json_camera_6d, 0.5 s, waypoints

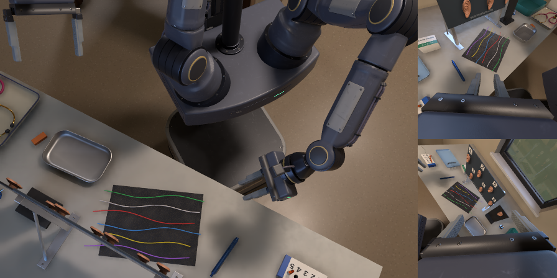R -321 -174 803, 0 94 34, -80 21 -57, 110. L 94 127 1002, -72 40 56, -26 -91 33, 29. Camera 1147, 0 -40 -92
{"right": {"position": [-0.321, -0.174, 0.803], "rotation": [0.604, 0.276, -0.748, -0.797, 0.206, -0.568], "gripper": 0.110}, "left": {"position": [0.094, 0.127, 1.002], "rotation": [-0.641, -0.092, -0.762, -0.257, -0.910, 0.325], "gripper": 0.029}}

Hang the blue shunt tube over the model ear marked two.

{"right": {"position": [-0.321, -0.174, 0.803], "rotation": [0.604, 0.275, -0.748, -0.797, 0.205, -0.568], "gripper": 0.110}, "left": {"position": [-0.034, 0.253, 1.100], "rotation": [-0.820, -0.007, -0.572, -0.258, -0.888, 0.381], "gripper": 0.019}}
